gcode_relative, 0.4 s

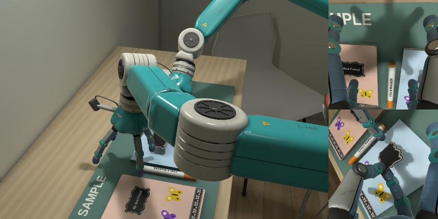R 518 39 88, 6 70 -71, 6 -71 -70, 0, tips 0 -4 122, 76 0 121, 0 4 122, -85 0 117. L 583 162 68, 12 15 -98, 76 -65 -1, 126, tips 0 73 123, 73 0 123, 0 -73 123, -73 0 124. Camera 297 727 625, 26 -78 -57, -95 -32 0

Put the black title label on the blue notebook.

T1 G91 G1 X-0.1 Y3.7 Z-14.4 A0.0 B0.1 C-0.5 S0.0
T1 M100 (index) -0.8 0.0 0.9
T1 M100 (middle) 0.0 0.0 1.4
